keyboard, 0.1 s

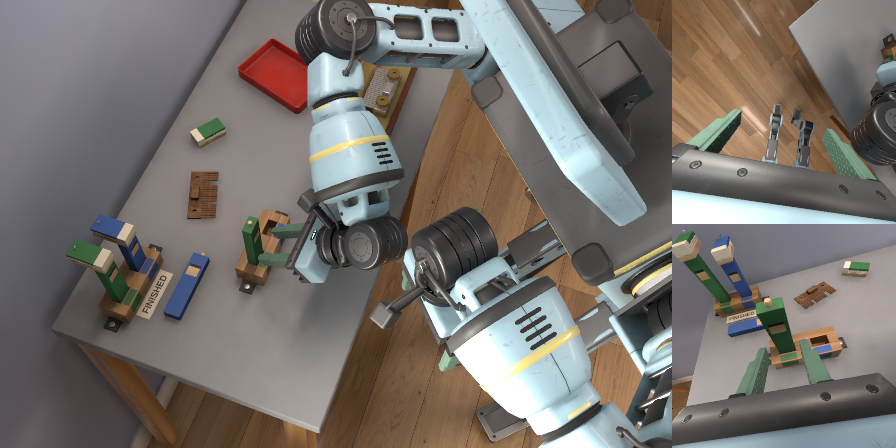R -81 1030 546, -74 61 29, 36 0 93, 42. L 139 889 362, 0 100 0, -35 0 94, 110. Base. Camera 1127, 2 87 50, 100 -2 0

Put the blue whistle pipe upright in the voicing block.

R> d3 r7 s2 k2 e3 l3 z14
